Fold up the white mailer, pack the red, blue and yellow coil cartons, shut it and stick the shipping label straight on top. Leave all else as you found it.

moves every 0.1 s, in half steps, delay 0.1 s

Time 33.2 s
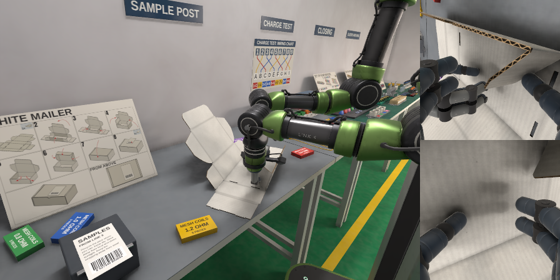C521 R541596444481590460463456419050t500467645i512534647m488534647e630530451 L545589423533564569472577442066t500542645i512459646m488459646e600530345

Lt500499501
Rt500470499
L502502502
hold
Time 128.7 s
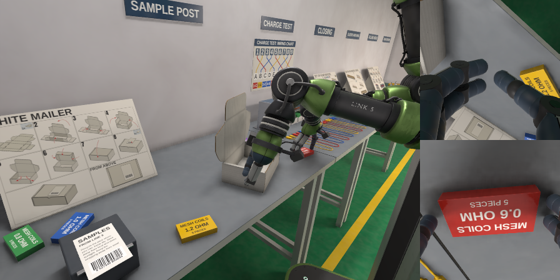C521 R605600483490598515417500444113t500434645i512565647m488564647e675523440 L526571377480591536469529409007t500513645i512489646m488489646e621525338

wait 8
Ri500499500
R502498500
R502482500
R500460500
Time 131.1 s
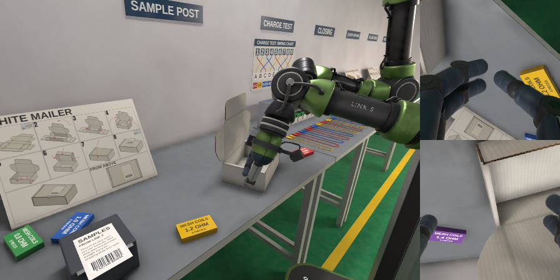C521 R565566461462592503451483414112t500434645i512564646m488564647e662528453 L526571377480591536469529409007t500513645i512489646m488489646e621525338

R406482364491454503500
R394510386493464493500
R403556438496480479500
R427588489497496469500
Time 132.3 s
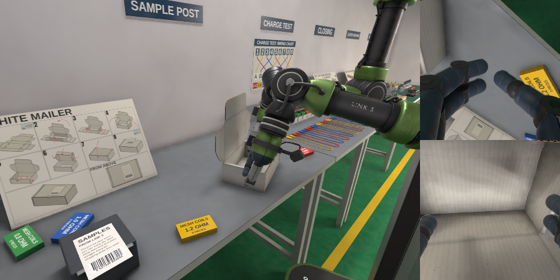C521 R542576441475596491471483406112t500434645i512564646m488564647e634531450 L526571377480591536469529409007t500513645i512489646m488489646e621525338

R519410589500534535500
R555434613503540527500
R587474629505546515500
R603504632508548503500
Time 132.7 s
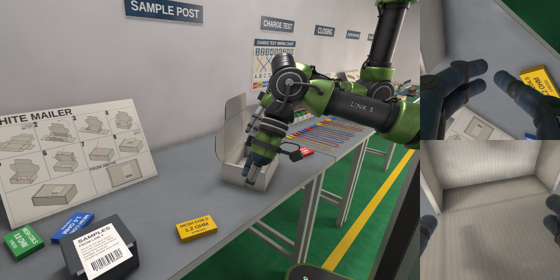C521 R545564455459591497458478412112t500434645i512564646m488564647e641531451 L526572377480591536469529409007t500513645i512489646m488489646e621525338

R613532621507546493500
R621550609507544485500
R632562590504540478500
R641568574502538476500
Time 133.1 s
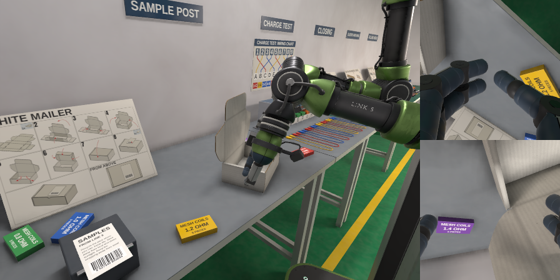C521 R563568474462592509437482425112t500434645i512564646m488564647e656530450 L526571377480591536469529409007t500513645i512489646m488489646e621525338

R649570551501534474500
R657568530499530471500
R661564510499524469500
R653558497497520471500
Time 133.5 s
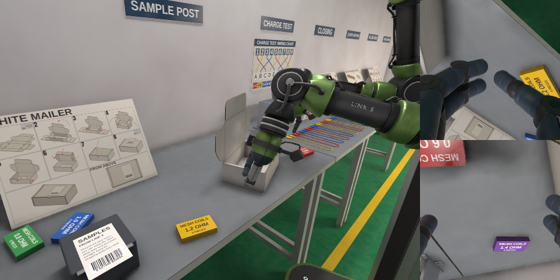C521 R587579483478596515422492438112t500434645i512564646m488564647e668526445 L526571377480591536469529409007t500513645i512489646m488489646e621525338

R611542493498514479500
R562522493498508487500
R523508498
R506502499
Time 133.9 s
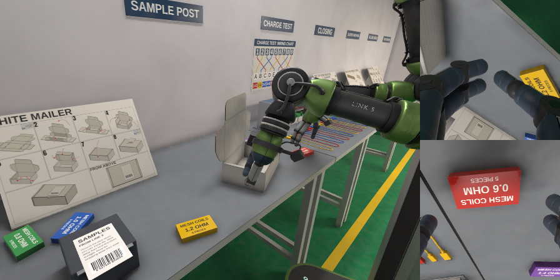C521 R605586482490598515417500444112t500434645i512564646m488564647e677522440 L527571377480591536469529409007t500513645i512489646m488489646e621525338

hold
hold
R504528503
R506554503
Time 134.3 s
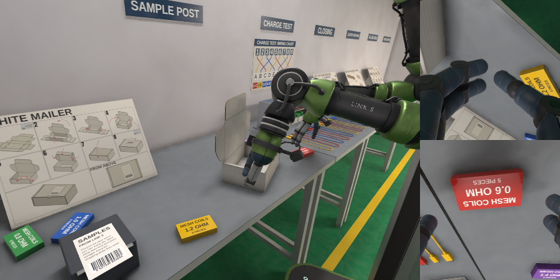C521 R605586482490598515417500444112t500434645i512564646m488564647e677522440 L526571377480591536469529409007t500513645i512489646m488489646e621525338

R506572503
R502570502
R500556500
R500540500
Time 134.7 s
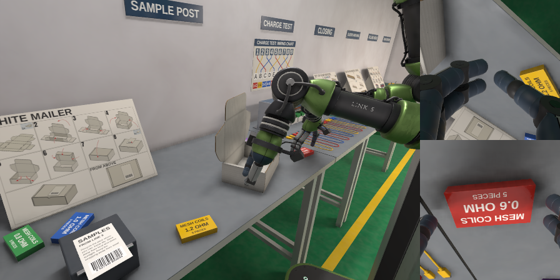C521 R605596483491598515417500444112t500434645i512564646m488564647e676523440 L526571377480591536469529409007t500513645i512489646m488489646e621525338

hold
hold
hold
Ri500501500
hold
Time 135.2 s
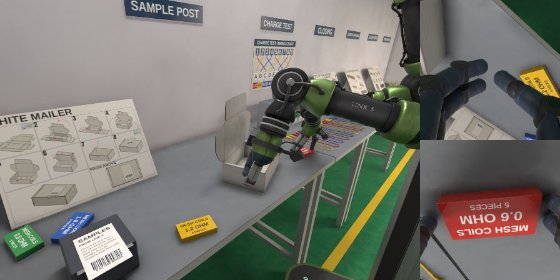C521 R605600483490598515417500444113t500434645i512565646m488564647e675523440 L526571377480591536469529409007t500513645i512489646m488489646e621525338

hold
Rt500509500i500491500m500491500
Rt500513500i500487500m500488500
Rt500512500i500487500m500488500
Rt500512500i500487500m500488500
Rt500502501i500498501m500498501
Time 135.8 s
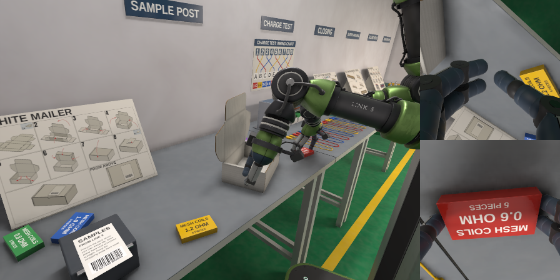C521 R605600483490598515417500444092t500445645i512555646m488554646e675523440 L526571377480591536469529409007t500513645i512489646m488489646e621525338

Rt500507501i500495501m500494501
Rt500513501i500492502m500490501
R500502500t500514500i500490501m500489500
Rt500515500i500488501m500487500
Rt500514500
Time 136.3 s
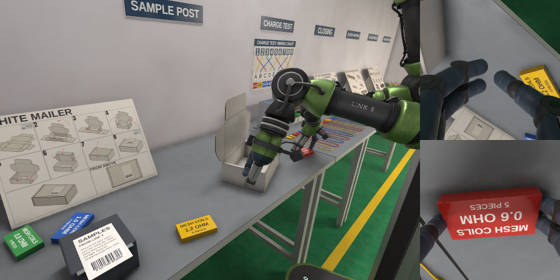C521 R605600483490598514417500444090t500447646i512554646m488554647e675523440 L526571377480591536469529409007t500513645i512489646m488489646e621525338

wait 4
R500492500
R500474500
R500446500
R500416500
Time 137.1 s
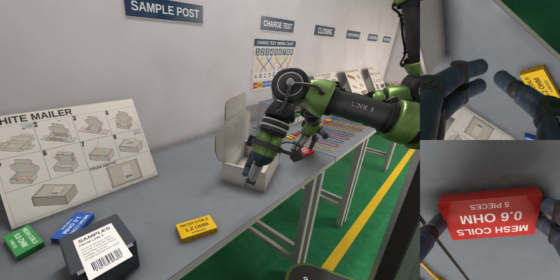C521 R605599483490598514417500444089t500447646i512554646m488554647e676523440 L526571377480591536469529409007t500513645i512489646m488489646e621525338

R474404499501494504500
R425410497502486513500
R381422485502476521500
R355428470503468527500
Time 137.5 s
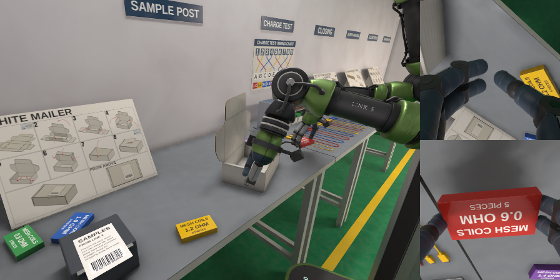C521 R602585483488598515419499442089t500447646i512554646m488554647e676523441 L527571377480591536469529409007t500513645i512489646m488489646e621525338

R353430446501460527500
R364430421499454526500
R378432397496450524500
R393436380494448521500
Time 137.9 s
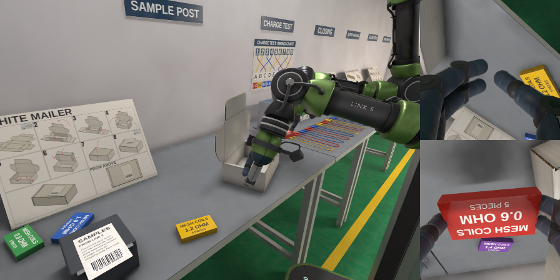C521 R576573474470595511435488425089t500447646i512554646m488554647e666527451 L526571377480591536469529409007t500513645i512489646m488489646e621525338

R406442364493446519500
R416452353491444515500
R414470357490448508500
R399494370492458499500
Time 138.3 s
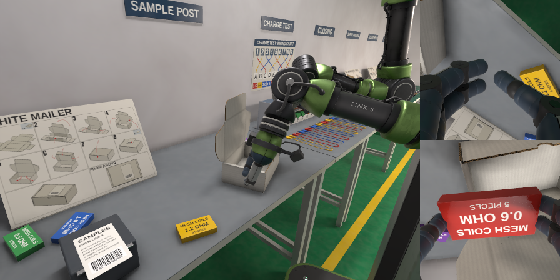C521 R560564452459591497462480410089t500447646i512554646m488554647e656529455 L526571377480591536469529409007t500513645i512489646m488489646e621525338

R398532411494472487500
R413576466497490471500
R442588506499500469500
R470564519500504478500
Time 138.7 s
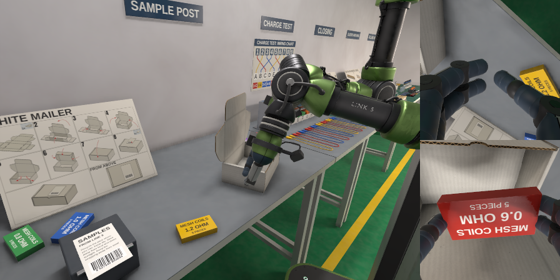C521 R545570439468594490474481406089t500447646i512554646m488554647e637531450 L526571377480591536469529409007t500513645i512489646m488489646e621525338

R492530513
hold
hold
hold
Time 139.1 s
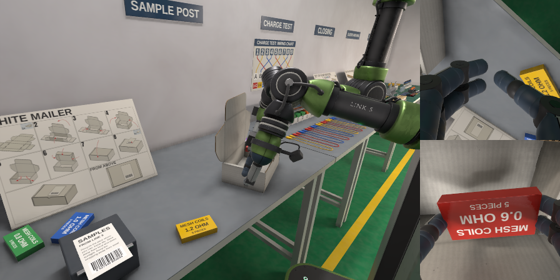C521 R542576441475596490471483406089t500447646i512554646m488554647e634531450 L526572377480591536469529409007t500513645i512489646m488489646e621525338

R500526500507506497500
R500552498512512492500
R500574498516518489500
R500582498518520489500
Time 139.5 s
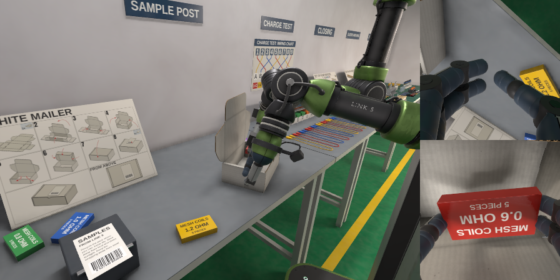C521 R542581441477597494467487406089t500447646i512554646m488554647e632531449 L526572377480591536469529409007t500513645i512489646m488489646e621525338

R500582498518520489500
R502580498518520491500
R502566498512514492500
R502552498
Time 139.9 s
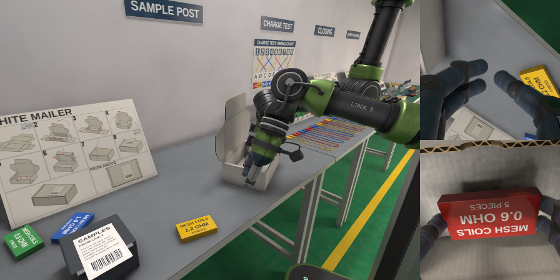C521 R542592441483598505457497410089t500447646i512554646m488554647e626530447 L526572377480591536469529409007t500513645i512489646m488489646e621525338

R502530498
hold
hold
R502500500
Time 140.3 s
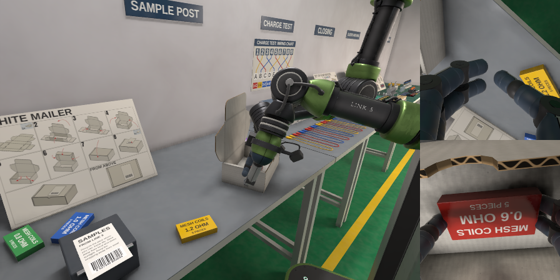C521 R542599440485599508454500411089t500447646i512554646m488554647e623529446 L526572377480591536469529409007t500513645i512489646m488489646e621525338

hold
hold
Rt500507500i500495500m500493500 L445502511497528506500t500508500i500491500m500491500
Rt500499500i500500501m500500501 L389510517490558512500t500517500i500482500m500482500
Rt500499500i500502500m500502500 L345524501479586517500t500524500i500475500m500475500
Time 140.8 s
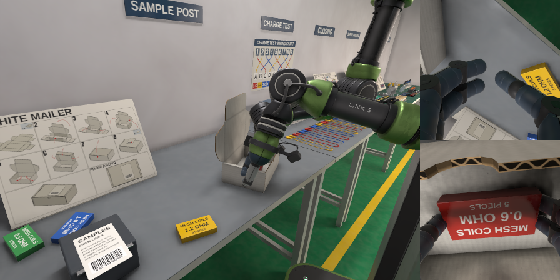C521 R542599440485599508454500411091t500446645i512555646m488554647e623529446 L520572379482591537458527413021t500520646i512482646m488482646e617527342

R500496502t500498500i500503500m500503500 L338542473466600518500t500527500i500473500m500472500
R500472500498498502500t500497500i500504500m500503500 L359566434456602517500t500527500i500472500m500472500
R502444500495494505500t500491500i500508500m500507500 L390578409451594514500t500527500i500472500m500472500
R504412501488486510500t500490500i500508500m500508500 L433562421461566511500t500521500i500478500m500478500
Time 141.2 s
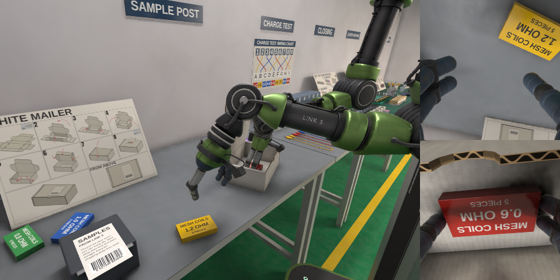C521 R542596441484598507455499411100t500442646i512560647m488559647e625530446 L496581371493597525417508445087t500553646i512449647m488449647e600531350

R507396505481478513500i500505500 L468534450476536508500t500513499
R507388517477476516500
R512394537476480520500
R531414577482490523500
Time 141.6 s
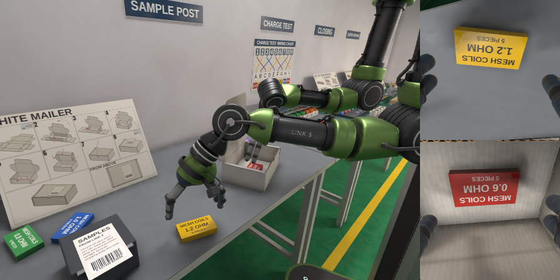C521 R542581441477597495465487407113t500434645i512564647m488565647e631531449 L492586365493598516409501459112t500565645i512436647m488436647e597531351

R555438613486502522500
R581460638491512519500
R596474645493520515500
R609486641496526511500
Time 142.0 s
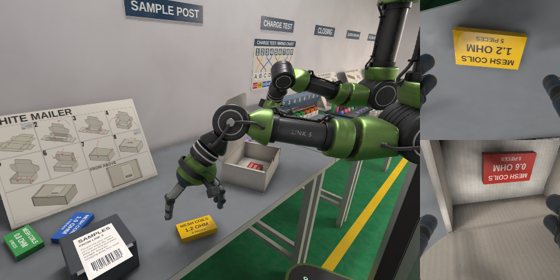C521 R552571462465593487466475409113t500434645i512564647m488565647e650530451 L492586365493598516409500459113t500566645i512436647m488436647e598531351

R616496636498530510500
R629508622497534506500
R630516604498534502500
R600514568498526498500
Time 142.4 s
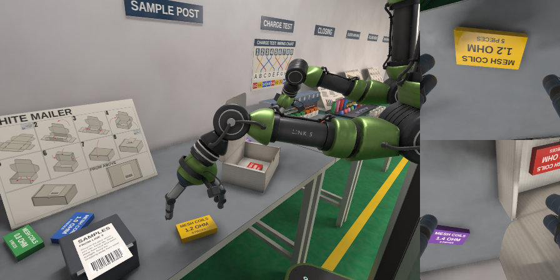C521 R571571482459591491452470417113t500434645i512564647m488565647e665527441 L492586365493598516409500459113t500566645i512436647m488436647e598531351

R558508537500516498500
hold
hold
R502502500
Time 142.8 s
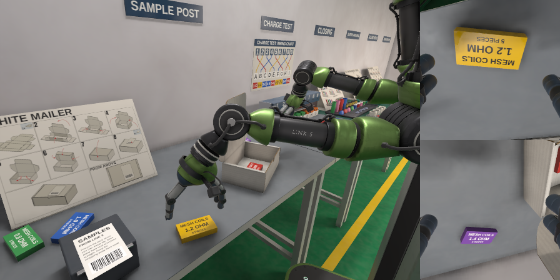C521 R578572487459591493447471421113t500434645i512564647m488565647e667526436 L492586365493598516409500459113t500566645i512436647m488436647e598531351

hold
hold
hold
R504500501
hold
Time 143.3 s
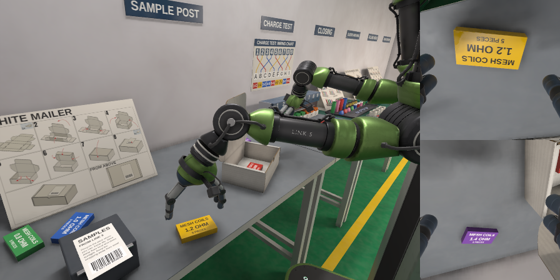C521 R578572487460591494447471421113t500434645i512564647m488565647e667526437 L492586365493598516409500459113t500566645i512436647m488436647e598531351

hold
hold
L504528501
L506554501
L506574501
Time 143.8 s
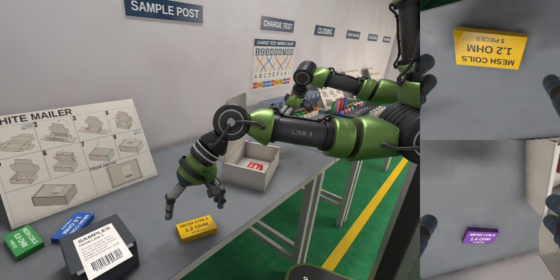C521 R579572487460591494446471421113t500434645i512564647m488565647e667526436 L492586365493598516409500459113t500566645i512436647m488436647e598531351

L504570501
L502556500
L502538500
L502522500
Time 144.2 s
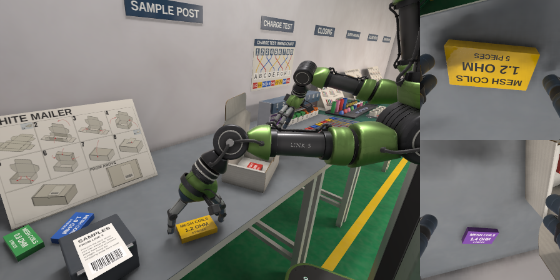C521 R579572487460591494446471421113t500434645i512564647m488565647e667526436 L493599365493598516409500459113t500566645i512436647m488436647e597531351

hold
hold
hold
Lt500495500i500504500m500503500
Lt500487500i500511500m500511500
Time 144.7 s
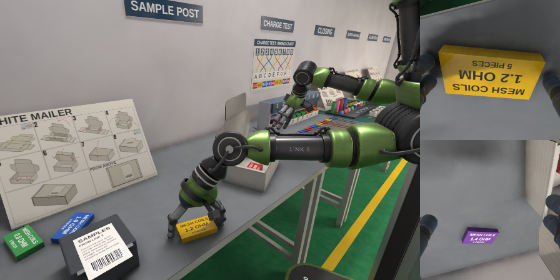C521 R579572487460591494447471421113t500434645i512564647m488565647e667526436 L493600365493598516409500459113t500566645i512436647m488436647e597531351

Li500512500m500511500
Lt500488500i500513500m500511500
Lt500501500i500513500m500511499
Lt500497501i500502501m500502500
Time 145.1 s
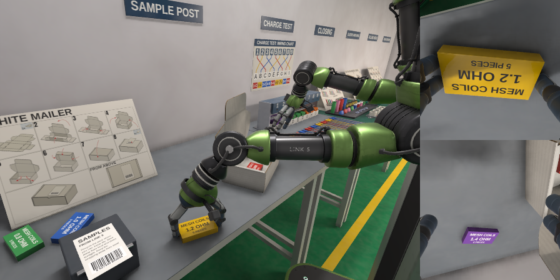C521 R579572487460591494447471421113t500434645i512564647m488565647e667526436 L493601365493598516409501459092t500554645i512444646m488445647e597531351

Lt500490501i500503502m500504501
Lt500482500i500506501m500506501
Li500508501m500511501
Lt500485500i500511501m500514501
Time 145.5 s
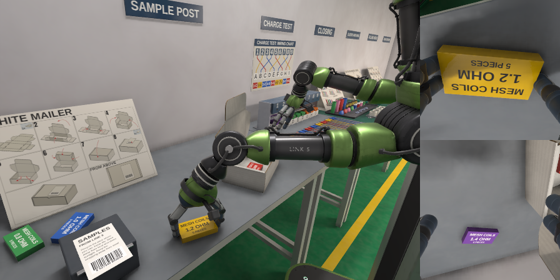C521 R579572487460591494447471421113t500434645i512564647m488565647e667526436 L493600365493598516409501459091t500553646i512445647m488445647e596531351

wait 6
L502498500
L502480500
L502456500
L502422502
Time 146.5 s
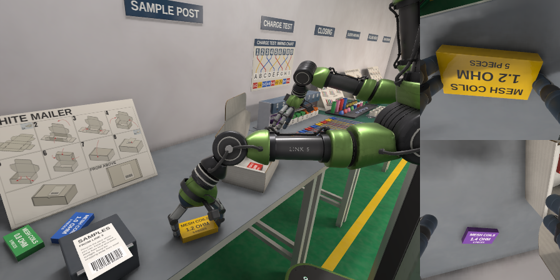C521 R578572487460591494446471421113t500434645i512564647m488565647e667526436 L493599365493598516409501459090t500552646i512445647m488445647e597531351

L504398511502500500500
L517384544510496500500
L535384579519494497500
L564392607523490494500
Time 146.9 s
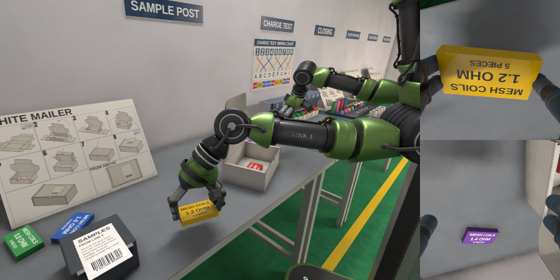C521 R579572487460591494446471421113t500434645i512564647m488565647e667526436 L493586367493598517409501458090t500552646i512445647m488445647e598531351

L591404616526488488500
L614416614525486484500
L629426608524484478500
L635440607521480475500
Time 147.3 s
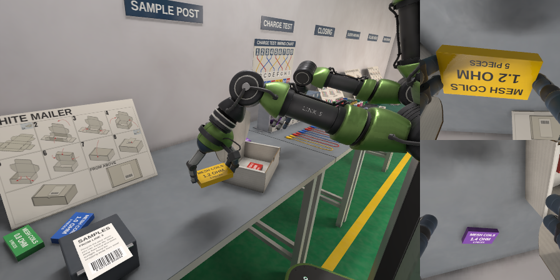C521 R579572487460591494446471421113t500434645i512564647m488565647e667526436 L508568387496595531413512452090t500552645i512445647m488445647e604530346

L634458613515476472500
L615482632509472473500
L589504650504468478500
L564526666496466487500
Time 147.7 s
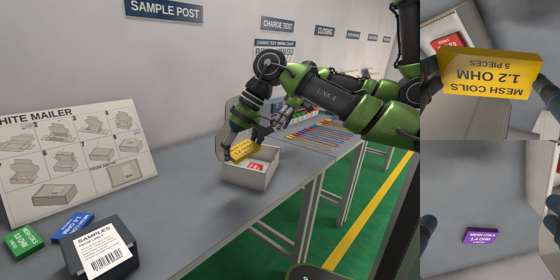C521 R579572487460591494447471421113t500434645i512564647m488565647e667526436 L526562403503593538421525444090t500552645i512445647m488445647e604530342

L551544671491466496500
R500500500 L559566659483466503500
L567578636478470508500
L557562589482478509500
